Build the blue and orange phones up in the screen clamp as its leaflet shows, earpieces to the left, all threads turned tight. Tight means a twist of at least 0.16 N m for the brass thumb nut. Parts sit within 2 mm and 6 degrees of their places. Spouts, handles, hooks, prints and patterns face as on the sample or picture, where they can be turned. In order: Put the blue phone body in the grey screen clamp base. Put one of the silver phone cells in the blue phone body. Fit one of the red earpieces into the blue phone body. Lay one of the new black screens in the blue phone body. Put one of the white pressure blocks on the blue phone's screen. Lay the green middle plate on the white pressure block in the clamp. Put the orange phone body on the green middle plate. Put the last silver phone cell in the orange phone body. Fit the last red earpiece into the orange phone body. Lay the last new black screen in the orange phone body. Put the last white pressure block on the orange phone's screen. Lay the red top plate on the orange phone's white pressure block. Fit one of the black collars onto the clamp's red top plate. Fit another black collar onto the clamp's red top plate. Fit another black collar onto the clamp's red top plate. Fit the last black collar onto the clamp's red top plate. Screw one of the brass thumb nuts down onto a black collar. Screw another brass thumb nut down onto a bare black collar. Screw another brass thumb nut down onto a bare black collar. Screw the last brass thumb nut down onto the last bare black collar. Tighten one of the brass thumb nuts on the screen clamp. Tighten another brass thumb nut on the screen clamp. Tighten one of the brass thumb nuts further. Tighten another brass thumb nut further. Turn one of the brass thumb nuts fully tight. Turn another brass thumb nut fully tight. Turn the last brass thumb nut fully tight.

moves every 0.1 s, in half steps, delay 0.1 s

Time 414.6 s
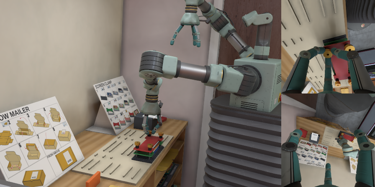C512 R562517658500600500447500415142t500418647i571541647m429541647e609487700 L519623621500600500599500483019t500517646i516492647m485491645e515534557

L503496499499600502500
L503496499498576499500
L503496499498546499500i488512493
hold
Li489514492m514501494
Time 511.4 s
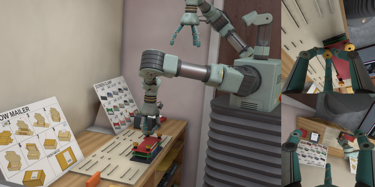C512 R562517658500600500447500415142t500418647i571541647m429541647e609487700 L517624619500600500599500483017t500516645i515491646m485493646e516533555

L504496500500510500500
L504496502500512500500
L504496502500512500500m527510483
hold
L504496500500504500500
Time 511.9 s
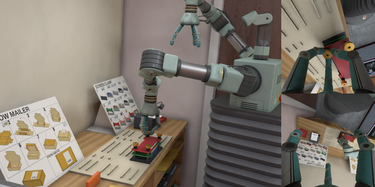C512 R562517658500600500447500415142t500418647i571541647m429541647e609487700 L517624619500600500597500475017t500516645i515491646m485493646e516533556

L504496502500502500500
hold
hold
L504496502500506500500
L504496502500510500500
L504496502500514500500
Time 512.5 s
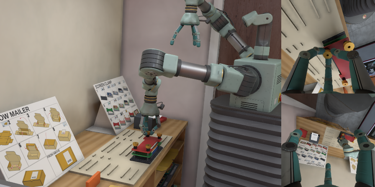C512 R562517658500600500447500415142t500418647i571541647m429541647e609487700 L517624619500600500596500473017t500516645i515491646m485492646e516533556

L504496502500512500500
L504496502500508500500
Lt500483491i475517482m528509483
hold
hold
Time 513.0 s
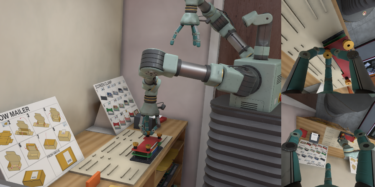C512 R562517658500600500447500415142t500418647i571541647m429541647e609487700 L517624619500600500594500466017t500516645i515491646m485492646e516533556

L504496502500506500500
L504496502500510500500
L504496502499514502500
L504496502499514502500
hold
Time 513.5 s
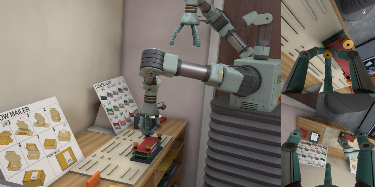C512 R562517658500600500447500415142t500418647i571541647m429541647e610487700 L517624619500600500593500463017t500516645i515491646m485492646e516532556

hold
hold
L504496502500506500500
L504496502500510500500
L505496503500514500500
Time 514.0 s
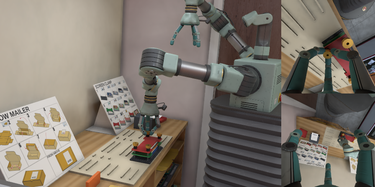C512 R562517658500600500447500415142t500418647i571541647m429541647e609487700 L517624619499600500590500457017t500516645i515491646m485492646e516532556

L505496503500514500500
hold
hold
hold
L505496503500506500500
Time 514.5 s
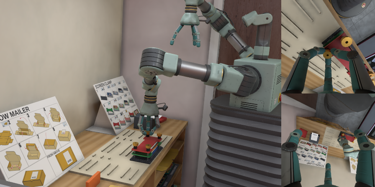C512 R561517658500600500447500415142t500418647i571541647m429541647e609487700 L517624619500600500587500450017t500516645i515491646m485492646e516532556

L505496503500510500500
L504496504500514500500
L504496504500514500500
hold
hold
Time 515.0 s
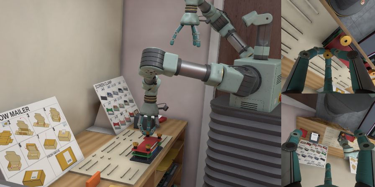C512 R562517658500600500447500415142t500418647i571541647m429541647e610487700 L517624619500600500583500444017t500516645i515491646m485492646e516532557

hold
L505496503500506500500m528508483
L505496503500512500500
L505496503500514500500
L505496503500514500500
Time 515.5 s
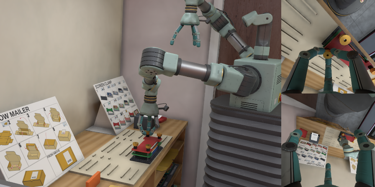C512 R562517658500600500447500415142t500418647i571541647m429541647e610487700 L517624619500600500580500440017t500516645i514491646m485492646e516532557

hold
L505496503500506500500
Li476519481m530506482
hold
hold
L505496503499506502500
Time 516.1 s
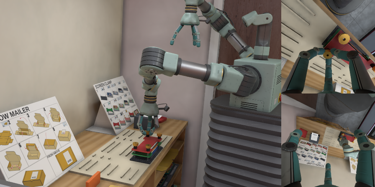C512 R561517658500600500447500415142t500418647i571541647m429541647e610487700 L517624619500600500577500436017t500516645i514490646m485493646e516531557

L505496503499512502500
L505496503500514500500
L505496503500514500500
L504496502500510500500
Lt500484491i476521480m531504482
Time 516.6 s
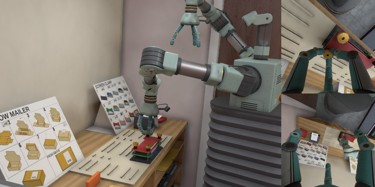C512 R562517658500600500447500415142t500418647i571541647m429541647e610487700 L517624619500600500572500431017t500516645i514490646m484494646e516531557

hold
Li477521481m531503482
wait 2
L505496503500506500500i478522481m531502482
L505496503500508500500
L505496503500510500500
L505496503500510500500
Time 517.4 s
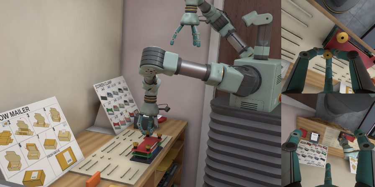C512 R562517658500600500447500415142t500418647i571541647m429541647e609487700 L517624619500600500570500429017t500516645i514490646m484494646e516531557

hold
Li479523481m532501482
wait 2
L505496503500506500500i479524481m532500482
L505496503500508500500
L505496503500510500500
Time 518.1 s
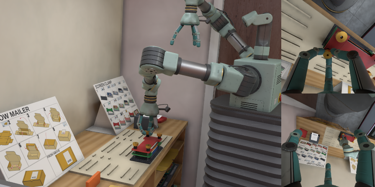C512 R562517658500600500447500415142t500418647i571541647m429541647e610487700 L517624619500600500568500426017t500516645i514490646m484494646e516531557

L505496503500510500500
Lt499485492i480525481m533499482
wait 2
Lt500492496i487512492m516504492
Lt500499500i499500500m500501500
Lt500501500i501500500m499499500
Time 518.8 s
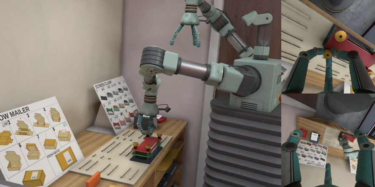C512 R561517658500600500447500415142t500418647i571541647m429541647e610487700 L517624619500600500564500423017t500516645i514489646m484495646e516531557

Lt500502500i503499500m499497500
Lt500503500i504499500m499496500
Lt500503500i504499500
hold
Lm500498499
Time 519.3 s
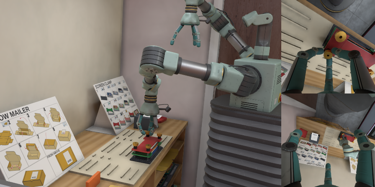C512 R562517658500600500447500415142t500418647i571541647m429541647e609487700 L517624619500600500563500423026t500520645i517487646m480492646e516530558

Lm500500499
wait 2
L502496501
L502486501
L504472500m499499501
L500462491502490501500t500502500i502500500m499498500
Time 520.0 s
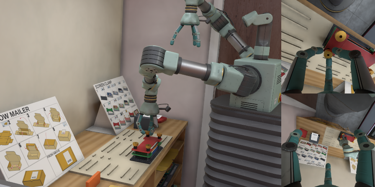C512 R562517658500600500447500415142t500418647i571541647m429541647e609487700 L517624619500600500563500423028t500521645i519487646m480491645e516530557

L496456473502470501500t500503501m499497501
L486464448500440500500t500503501
L477478421500408500500t500502501i502501501e513518415
L470492404500388500500m500499500e518534397
L466498394500378500500t500501500e525538392
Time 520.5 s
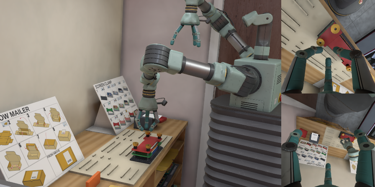C512 R562517658500600500447500415142t500418647i571541647m429541647e609487700 L513616609500600500589500455032t500524646i521487647m479489646e518528547

L466498394500376500500e531536397
L466496394500374500500e537542400
L470500404499384502500
L473506415499400502500
L481520439500428500500
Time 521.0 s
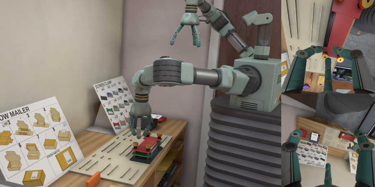C512 R562517658500600500447500415142t500418647i571541647m429541647e609487701 L505616585500600500588500547033t500525646i522488647m479488646e526537522

L490536466500458500500
L497538487
L503528499
L504512502t500492500i492504499m507504500
Lt500496500i496502499m502501500
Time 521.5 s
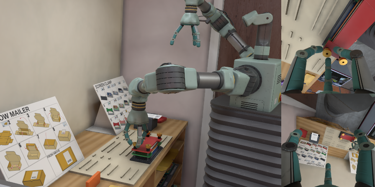C512 R561518658500600500447500415142t500418647i571541647m429541647e609487701 L503624579500600500573500568033t500524646i522488647m479488646e529542516

Lt500492497i488507495m511506495
Lt500487493i480512488m519511489
Lt500482490i473516482m524514484
hold
Lm522510486
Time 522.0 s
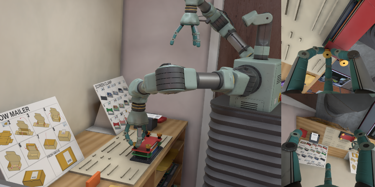C512 R561517658500600500447500415142t500418647i571541647m429541647e609487701 L503624578499600500573500568017t500515644i517490646m486494644e529542516

hold
Lm522509486
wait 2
L502494501500508500500
L499494502498516499500
L499494502500520500500
L501494503500520500500t500486492m523507486
L501494503500514500500
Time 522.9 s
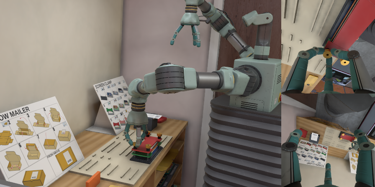C512 R562517658500600500447500415142t500418647i571541647m429541647e609487701 L503624579500600500578500563017t500516644i516490645m485495644e529542517

Li477517483m525506485
hold
hold
L502494501499508502500m526504485
L502494501499514502500i478518483
L501494503500518500500
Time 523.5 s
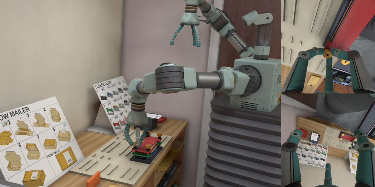C512 R562517658500600500447500415142t500418647i571541647m429541647e609487701 L503624579500600500582500557018t500516644i515489645m484495644e529542517

L501494503502516501500i479519483m526503485
L501494503502512501500
Li480520484m528503485
hold
hold
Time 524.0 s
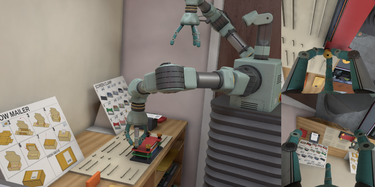C512 R562517658500600500447500415142t500418647i571541647m429541647e609487701 L502624579500600500587500549018t500516644i514489645m484495644e529542517

L502494501500504500500i481521484m528502484
L502494501500508500500
L501494503500510500500
L504494502499512502500t500484491i482520485m523510486
hold
Lm521512486
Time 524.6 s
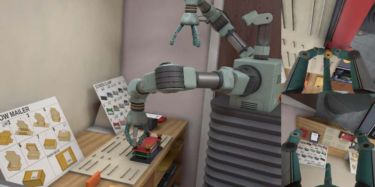C512 R561518658500600500447500415142t500418647i571541647m429541647e609487701 L502624579500600500589500545018t500517644i514491645m488488644e528542517

L504496502500502500500i481516486m522513485
Li480508488m522514484
Lt500483491i480506488
L504496500t500487494i485505492m517511489
Lt500496498i495502498m506504497
Lt500501500i501501500m500499500
Lt500502500i502500500m499499500
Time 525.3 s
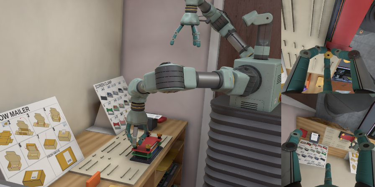C512 R562517658500600500447500415142t500418647i571541647m429541647e609487701 L502624579499600500590501543019t500518644i516497644m486488645e528542517

Lt500502500i502500500m499499500
hold
L504496500500498500500
L504496502500490500500t500499500
L504496502500482500500
L503498499500482500500
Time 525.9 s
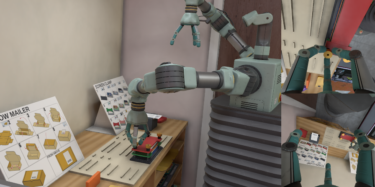C512 R562517658500600500447500415142t500418647i571541647m429541647e609487701 L502624579500600500590500544023t500520644i519497645m485487645e529542517

L503498499
hold
Lt500501502i500492502m499504501
Lt500494502
Lt500499502m500503502
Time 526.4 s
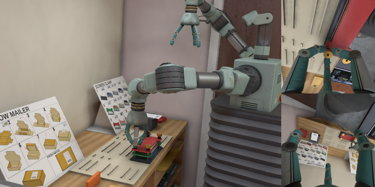C512 R562517658500600500447500415142t500418647i571541647m429541647e609487701 L502624579500600500586500552023t500519645i519496645m484488645e529542517

Lt500499501m503502501
Lt500502499m504503500
Lt500494498i495503498m505504497
Lt500487495i487507494m512508493
Lt500487494i486508493m514508491
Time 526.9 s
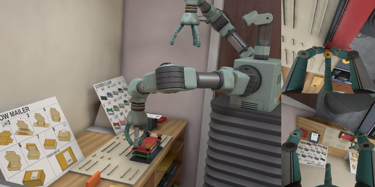C512 R562517658500600500447500415142t500418647i571541647m429541647e609487701 L502624579500600500586500552021t500518647i517490646m485491647e529542517

Lt500485493i485508492m516509490
Lt500484492i482510490m519511488
Lt500483491i481511489m520512487
hold
L502494501500502500500
L502494501500508500500
L503494499499514502500
L503496499499518502500
L503496499499518502500t500482490i480511488m521513486
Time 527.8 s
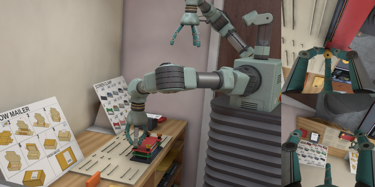C512 R562517658500600500447500415142t500418647i571541647m429541647e609487701 L502624579500600500588500548018t500516646i516491645m485491646e529542517

L503496499500512500500t500479489i478512486m524514484
Lt500477487i476514484m527515481
Lt500476486i475515482m529515479
hold
hold
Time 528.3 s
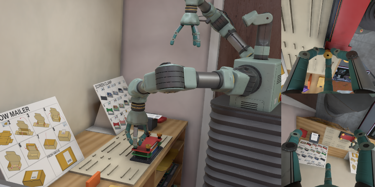C512 R562517658500600500447500415142t500418647i571541647m429541647e609487701 L502624579500600500591500541017t500516646i514491645m484492646e529542517

L503494499500506500500
L503494499500512500500
L501494498500516500500
L501496498499516502500
Lt499476486i477516483m530513480
L502494496499506502500
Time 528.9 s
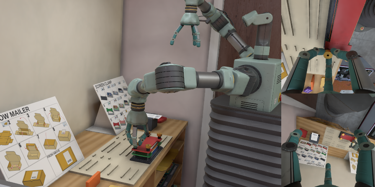C512 R562518658500600500447500415142t500418647i571541647m429541647e609487701 L502624579500600500594500533017t500516646i513490645m484493646e529542517

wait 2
L501496498t499476485i478517483m531512479
hold
L502496496500504500500t499476486m531511480
L502494496500508500500
L502496496500510500500
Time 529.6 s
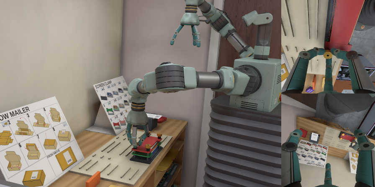C512 R562517658500600500447500415142t500418647i571541647m429541647e609487701 L502624579500600500595500531017t500516646i514491645m484493646e528542517

L501496498500510500500t499476486
Lt499476486m531510480
L499494497499504502500t499476486
Lt499476486
Lt498476486m532510479
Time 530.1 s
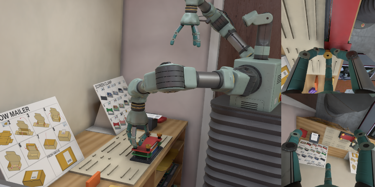C512 R562517658500600500447500415142t500418647i571541647m429541647e609487701 L502624579500600500597500526017t500516646i514491645m484493646e529542517

Lt498476486i478517484
Lt498476485m532509479
L499496497500508500500t498476485
L499496497500512500500t498476485
L499496497499516502500t498476485i479518483
L499494497499516502500t498476485
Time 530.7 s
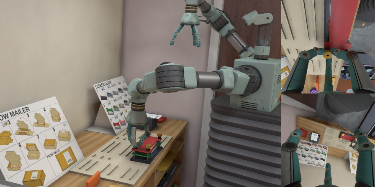C512 R562517658500600500447500415142t500418647i571541647m429541647e609487701 L503624579500600500597500523017t500516646i514490645m484493646e528542517

L498496499499512502500t498476486i478519483m532508480
Lt498477486i476519482m530507481
Lt498477486i475520481m529506482
Lt498477486
Lt498477486i476520481
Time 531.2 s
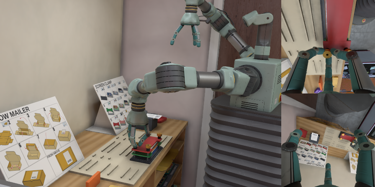C512 R562517657500600500447500415142t500418647i571541647m429541647e609487701 L503624578500600500599500516016t500515645i516490645m486494645e529541517

L499494502500502500500t498477486m530505482
L498494504500506500500t498477486
L498494504502508501500t498477486
L497496505501510503500t498477486i476521481m530505482
L497494505501510503500t498477486
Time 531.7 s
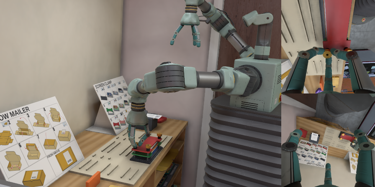C512 R562517658500600500447500415142t500418647i571541647m429541647e609487701 L503624578500600500599500513016t500515645i515490645m486494645e528541517

L497494505499508502500t498477486m531504481
Lt498477486
Lt498477486
Lt498477486m531503482
Lt498477486i477522481
Lt498482490i481517486m524506486
Lt499494497i493506496m509501496
Lt500501500i501500500m500499500
